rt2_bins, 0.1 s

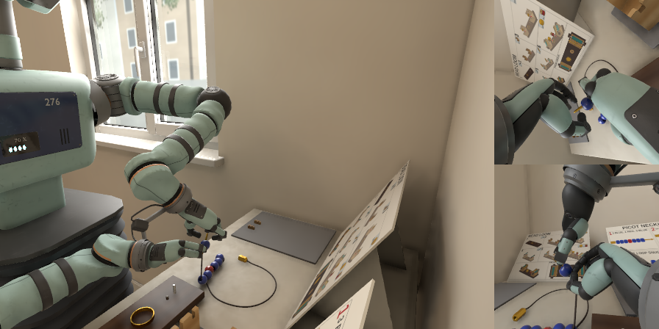R 420 79 895, 64 67 -39, 75 -41 53, 0, tips 15 31 90, 16 42 92, 5 38 52. L 411 104 914, -17 47 -87, -98 -19 9, 13, tips 15 -21 90, 15 -58 91, 5 -36 61. Base. Camera 686 -384 1242, -33 91 -27, 94 34 0

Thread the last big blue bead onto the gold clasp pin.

0 128 128 128 128 128 128 255 128 128 128 128 128 128 128 128 128 128 128 128 128 128 128 212 128 128 128 128 128 128 128 128 128 128 128 128
